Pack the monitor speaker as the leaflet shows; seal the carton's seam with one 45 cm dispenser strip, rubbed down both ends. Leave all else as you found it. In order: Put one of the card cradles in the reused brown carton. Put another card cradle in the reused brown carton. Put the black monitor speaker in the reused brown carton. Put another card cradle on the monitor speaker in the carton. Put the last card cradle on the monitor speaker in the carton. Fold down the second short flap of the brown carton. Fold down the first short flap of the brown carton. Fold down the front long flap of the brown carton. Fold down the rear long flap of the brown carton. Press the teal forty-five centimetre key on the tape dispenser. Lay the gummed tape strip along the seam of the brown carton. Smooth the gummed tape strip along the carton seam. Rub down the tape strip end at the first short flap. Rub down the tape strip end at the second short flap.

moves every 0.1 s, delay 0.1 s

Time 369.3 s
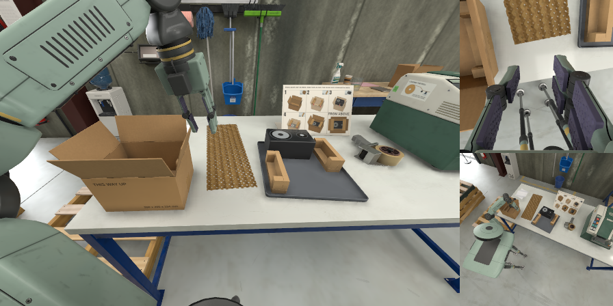C535 R487541342518596519598484491040e430533273 E488535

B507462501
B508460501
B508457501
B508456501
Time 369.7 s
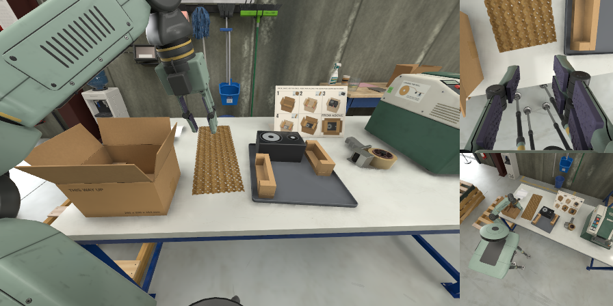C535 R487541342518596519598484491040e429533272 E488535

B508455501
B509454502
B509454502
B509454502
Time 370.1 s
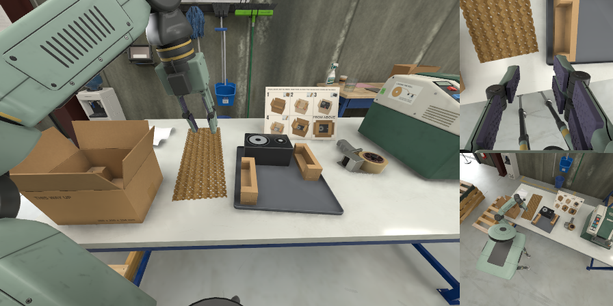C535 R487541342518596519598484491040e431533273 E488535

B508455501
B508457501
B507459501
B507462501
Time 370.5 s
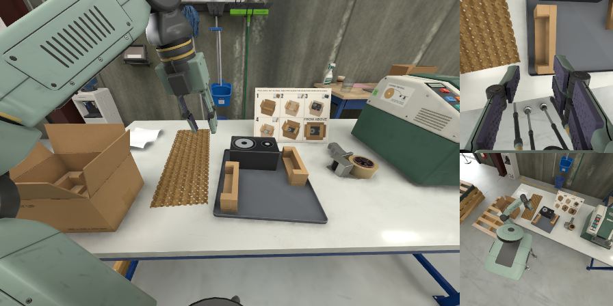C535 R486541342518597519598484491040e429533272 E488535

B506466501
B506470501
B505473501
B504478501
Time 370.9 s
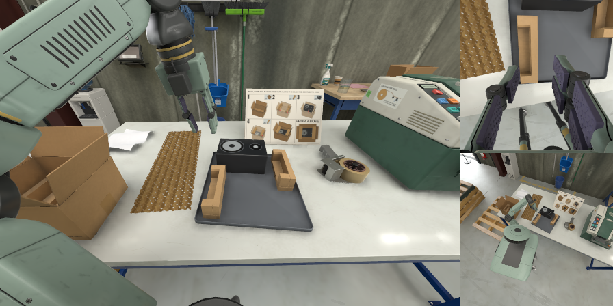C535 R487541342518597519598484491040e429533272 E488535

B503482500
B502487500
B502492500
hold
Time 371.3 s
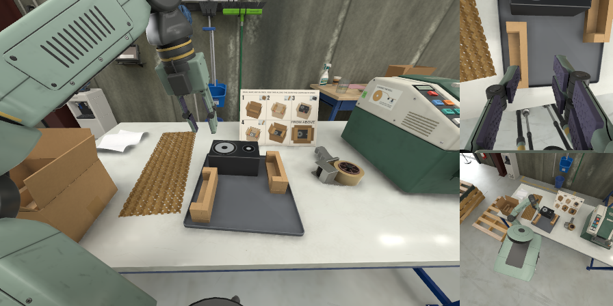C535 R487541342518597519598484491040e429533272 E488535

hold
hold
hold
hold
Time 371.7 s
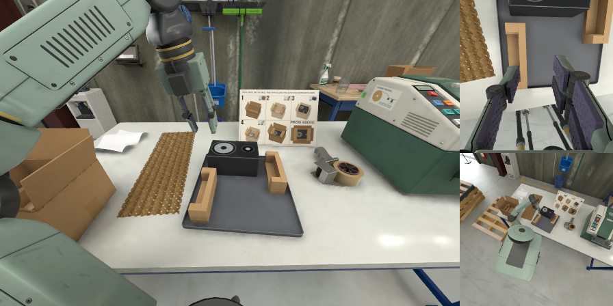C535 R487541342518597519598484491040e429533272 E488535

hold
R500505500499500501500
R500512500
R500524500497500503500
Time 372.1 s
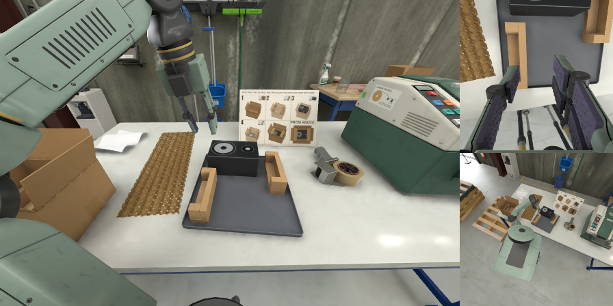C535 R487541342517597519598484491040e429533272 E488535

R499535499495500504500
R499543499494500505500
R499548499494500506500
R499549499493500506500
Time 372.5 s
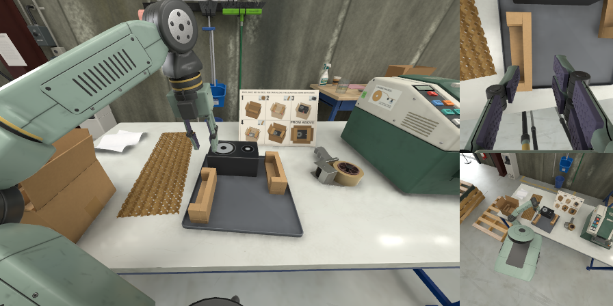C535 R486557342511599512599490492040e427536273 E488535

R500549499493500506500
R500546499494500505500
R499540499495501505500
R499528500497500503500
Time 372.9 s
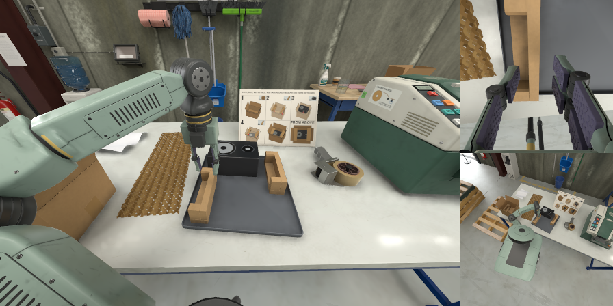C535 R486577341503600503600497492040e425540275 E488535

R500518500498500502500
R500508500499500501500
hold
hold
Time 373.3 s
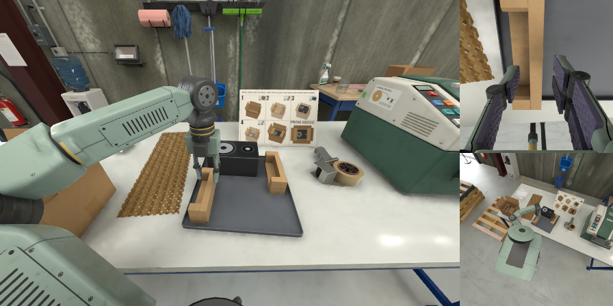C535 R486583341500600500600500492040e425542277 E488535

hold
R500504500
R500510500
R500517500
R500522499
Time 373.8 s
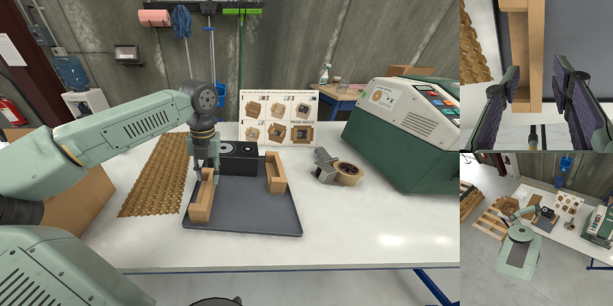C535 R486585341500600500600500492040e425543277 E488535

R500522499
R500519500
R500515500
R500512500
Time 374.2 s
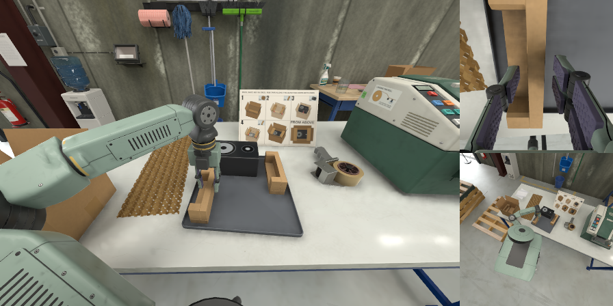C535 R486595341500600500600500492040e423546278 E488535

R500507500
hold
hold
R500500500500500500469
hold
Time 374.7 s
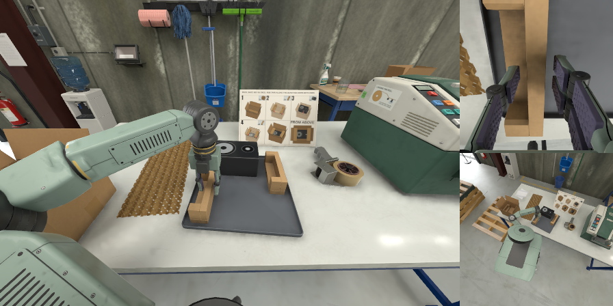C535 R486597341500600500600500492040e422548278 E488535

hold
hold
hold
hold
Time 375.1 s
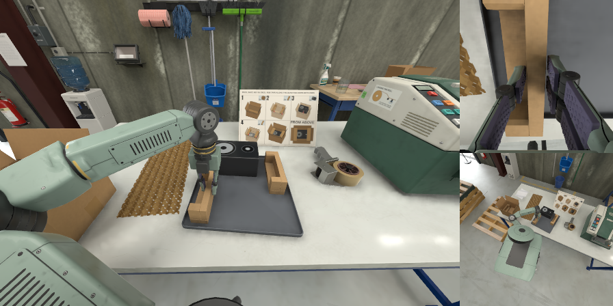C535 R486597341500600500600500492021e422548278 E488535

hold
hold
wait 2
R500493500
R500486500
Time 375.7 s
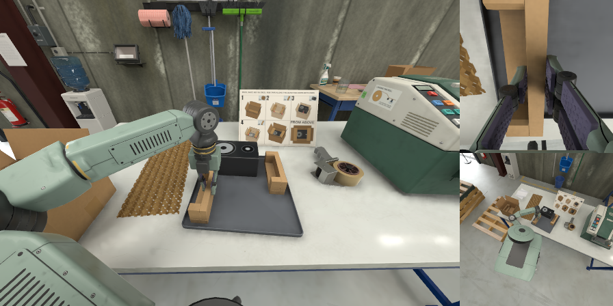C535 R486597341500600500600500492019e422548278 E488535

R501476500500501500500
R503468499500502500500
R508462497500508500500
R514459494500514500500
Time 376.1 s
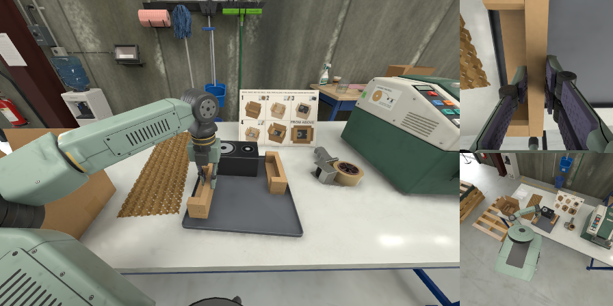C535 R486588341500600500600500491019e424544277 E488535

R523458490500520500500
R530460487500524501500
R536466484500526501500
R542473481499527500500
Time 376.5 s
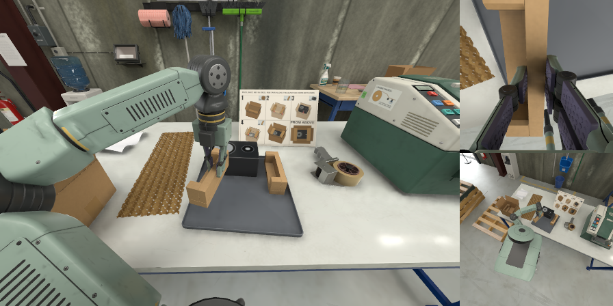C535 R493573338500600501595500470019e429538281 E488535

R545485480499527500500
R547497480499527500500
R545514480500527500500
R539528483500527499500
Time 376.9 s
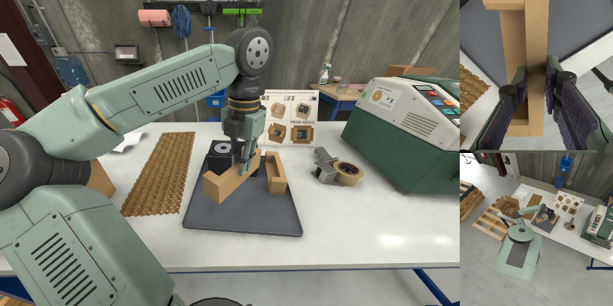C535 R513564329499600500574501432019e438535291 E488535

R530541487500527499500
R522548491499526499500e504530528
R512547495499522499500
R506542497500518499500
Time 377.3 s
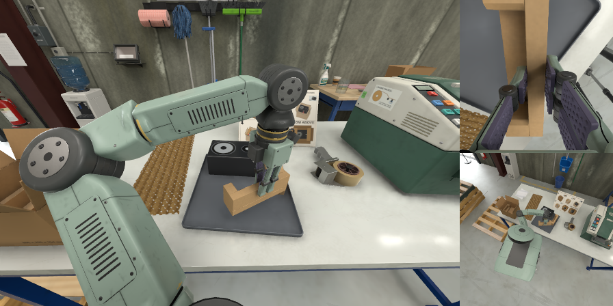C535 R525576324499600501547501412019e442542303 E488535

R502532499500511499500
R501524499500505500500
R500518500
R500513500500500500517
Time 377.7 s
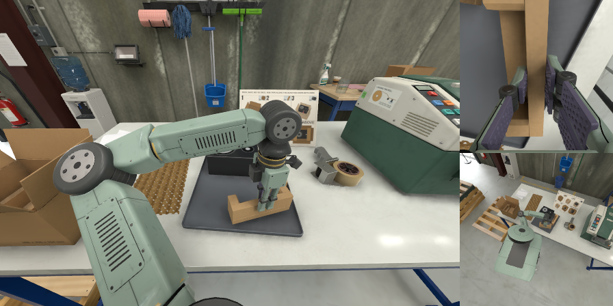C535 R528593323500600500526500404019e441551307 E488535

R500507500
hold
R500500500
hold
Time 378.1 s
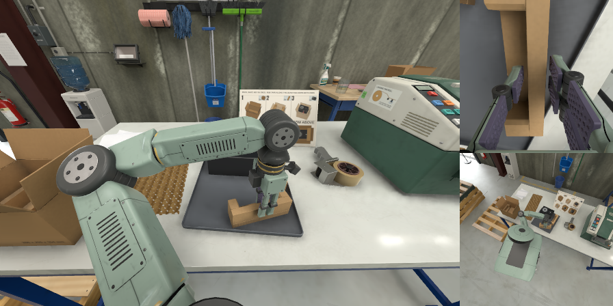C535 R528597323500600499526500404035e440552308 E488535

hold
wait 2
R500494500
R500486500
R499474502
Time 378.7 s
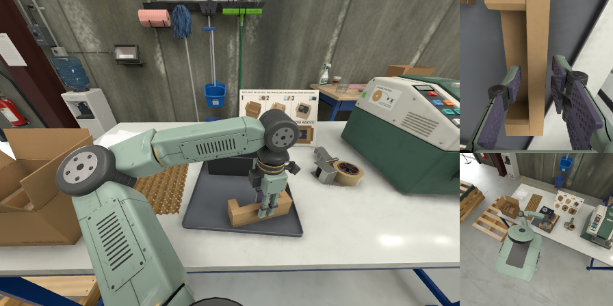C535 R528597323500600500526500404036e440552307 E488535

R498468508500501500540
R494472523499504500540
R489481538498506500540
R485491548497507500540
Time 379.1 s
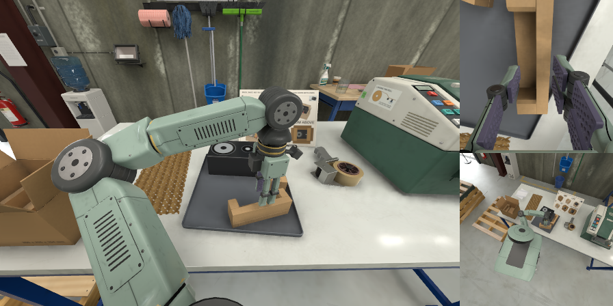C535 R527585327500600499524499403042e442548307 E488535

R484493552498508500540e507496504
R484494553498508501540e510492505
R484493555498508501540e514496510
R485495555498508500540
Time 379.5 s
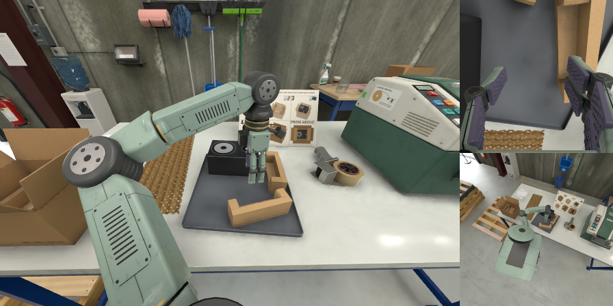C535 R521582344500600495515495401071e445548309 E488535

R484496554498508500536e519496512
R483494555498508500500e523490511
R484493554499508500500e527492514
R486495550499507500500
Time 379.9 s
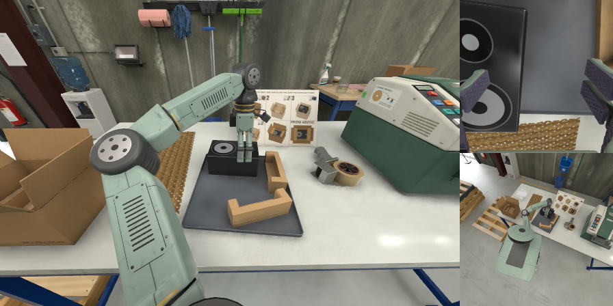C535 R514578369500599490503490401110e453547315 E488535

R487496546499507500500
R490497534500505500500
R493498523501503501500
R497499511501502501500
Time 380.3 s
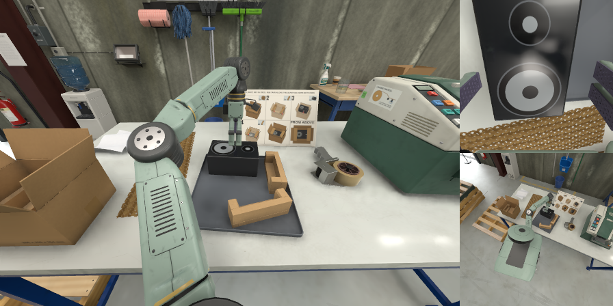C535 R509576386500599487494487401120e465547322 E488535

R499500504
hold
hold
R500505500
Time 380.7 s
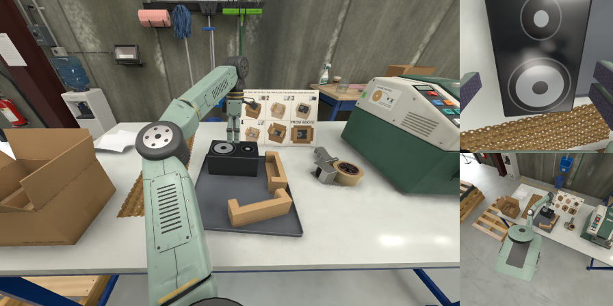C535 R508576390499599487492487401120e467547323 E488535

R500511500
R499519499
R499524499
R499523499
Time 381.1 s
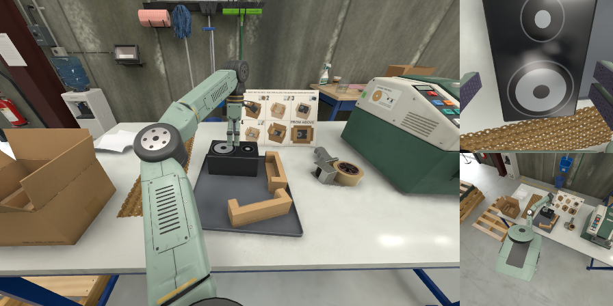C535 R508580389499599488492488401120e465549323 E488535

R500519500
R500516500
R500515499
R500512499
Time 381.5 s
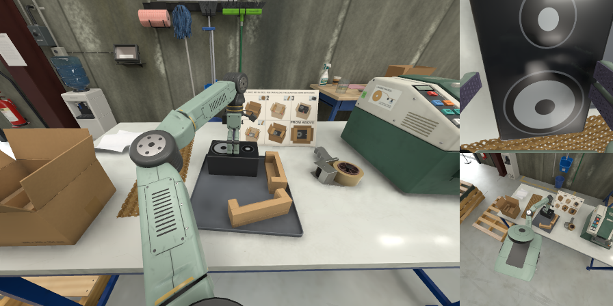C535 R508589389499599488492488401120e462553323 E488535

R500510500
R500509501500500500480
hold
R500508503
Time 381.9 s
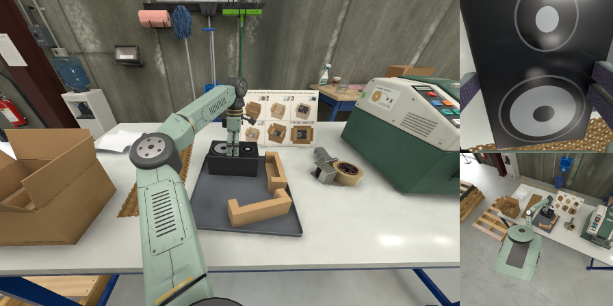C535 R508591389499599486492486401120e462555324 E488535

hold
hold
hold
hold
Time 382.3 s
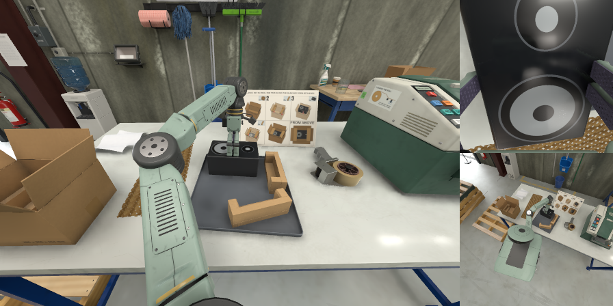C535 R508591389499599484492484402116e463555325 E488535

hold
R500508500508500499500
R500506497512500499500
R499504494515500499500
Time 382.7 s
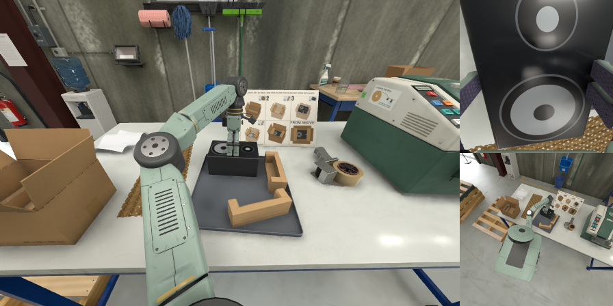C535 R507590389499599484492484402116e463554324 E488535

R499502493516500498500
R499501492517500498500
R499500491518500498500
R499500489519500498500
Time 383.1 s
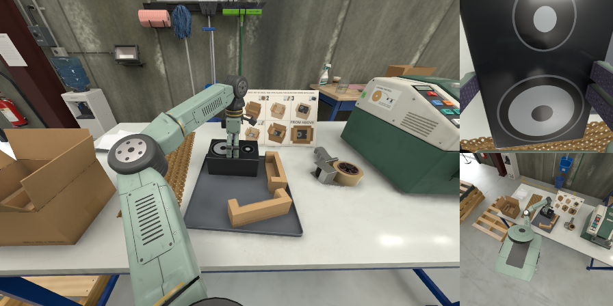C535 R507589386500600497492497400119e453553318 E488535

R499500488520500498500
R499501488520500498500
R499501488519500498500
R499502487519500498500
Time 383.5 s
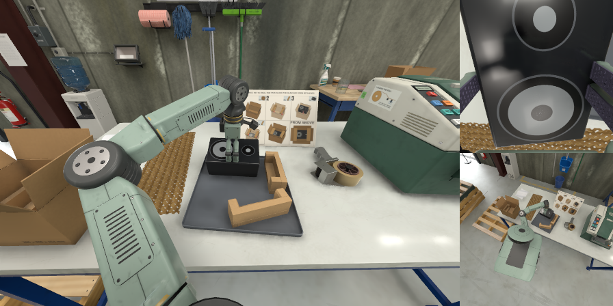C535 R507586380502597522492522403119e441551308 E488535

R499502487519500498500
R499503487519500498500
R499504487518500498500
R499505489517500499500
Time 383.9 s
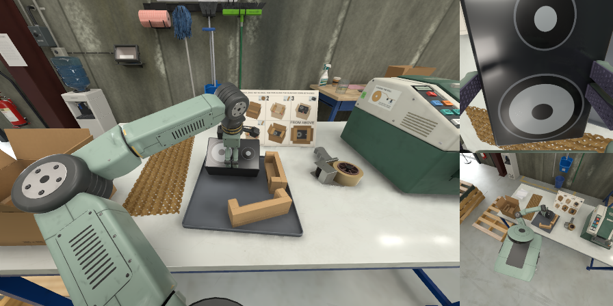C535 R506584373503590544493544411117e432552298 E488535

R499506491514500499500
R500507497509501499500
hold
hold
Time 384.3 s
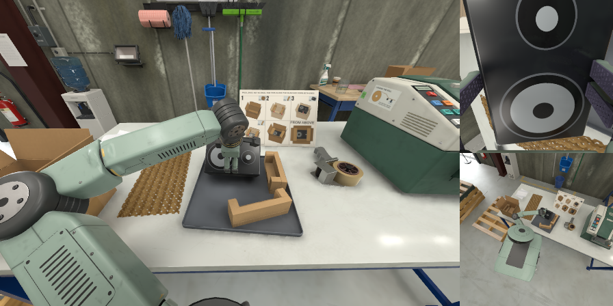C535 R506584368504581559494559419114e426554290 E488535

R500502503500500500500
R500496501499500500500
R500491500497500500470
R500487499495500500460
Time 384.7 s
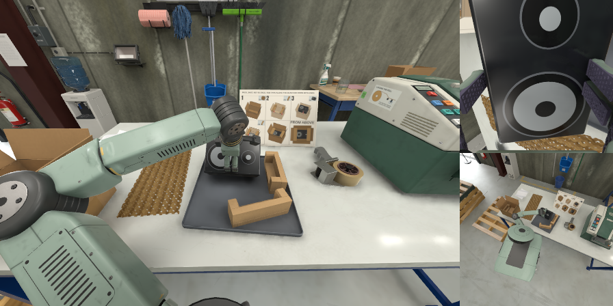C535 R506582368504582558494558419106e426553290 E488535

R500486499
R500487497
R500493493505500500500
R499499489510500499500
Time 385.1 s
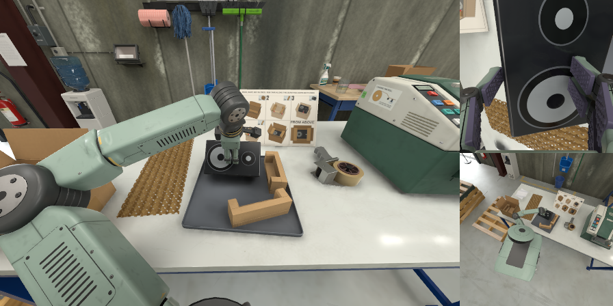C535 R506577368504584554494554416074e428550290 E488535

R498503486513500499500
R498504486514500499500
R499504487512500499500
R500503493507500499500
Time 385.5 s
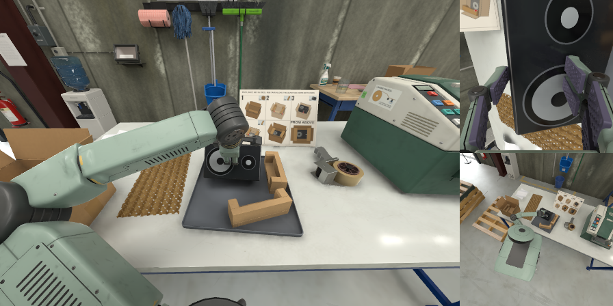C535 R505577362505574567494568427066e423553283 E488535

R500501498
hold
R500500501
R500499503497500500510
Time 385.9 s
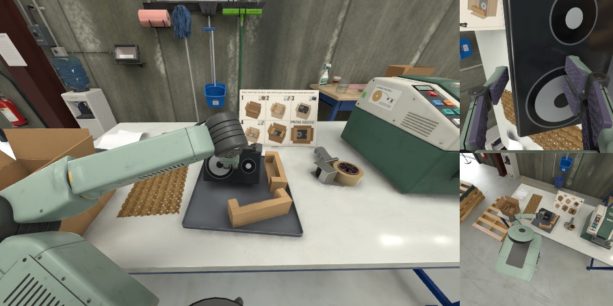C535 R505578360506569572495572431066e421554280 E488535

R500497507492500501500
R501496512487501502531
R501496516482501502500
R502498516480500501500
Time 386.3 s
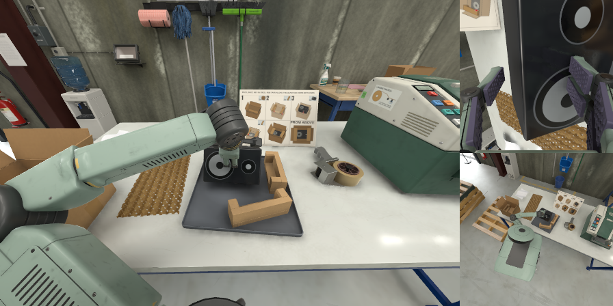C535 R505577363505577564494564424080e424551284 E488535

R502502515479500501500
R502505513479500502512
R501506513479500502500
R501507513479500502518
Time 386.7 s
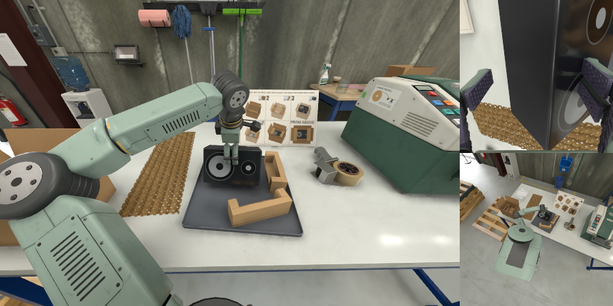C535 R506577369503592538493538408102e433546296 E488535

R501508513479500502500
R501510512479500502500
R501510509479500502500
R501510506479500502500
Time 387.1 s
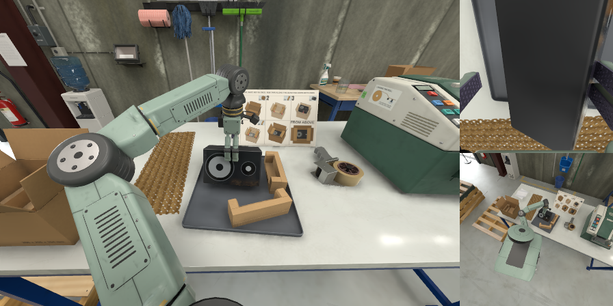C535 R506580373501600508492508401120e444546308 E488535

R501510504480500502500
R500510501480500502500e528505521
R500511499480500502500e531491515
R500510498480501502500e536476507
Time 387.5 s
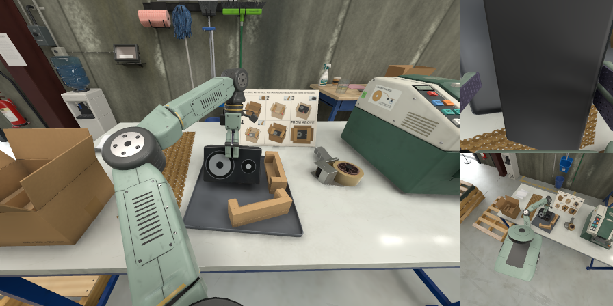C535 R506584375498597478492478403120e456548318 E488535

R501509498483500502500e540470503
R500505498487500501460e535474500
R499501497494500500460e520482498
R499498496499500500460
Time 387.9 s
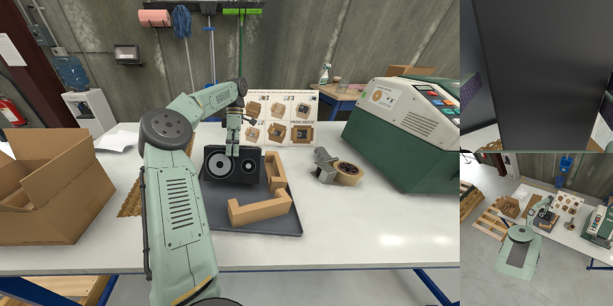C535 R507587374496588453493453412120e472538320 E488535

R499498495501500500460
R499499497501500500460
R499501499501500500463
hold
